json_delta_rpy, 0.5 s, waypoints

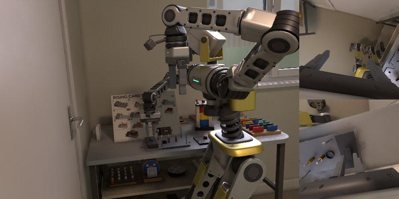R 286 -300 836, 1 0 -100, 100 1 1, 23. L 269 301 1179, 0 0 -100, 0 -100 0, 110. Base. Camera 449 1043 1293, -12 -97 -19, -99 13 -6

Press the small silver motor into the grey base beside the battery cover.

{"right": {"position": {"x": -0.2, "y": -21.0, "z": 138.9}, "rotation": {"roll": 0.0, "pitch": 0.2, "yaw": -11.5}, "grip": 0.32}, "left": {"position": {"x": 0.0, "y": 0.1, "z": 0.0}}, "base": {"forward": -0.1, "left": 0.0, "turn_left": 0.0}}
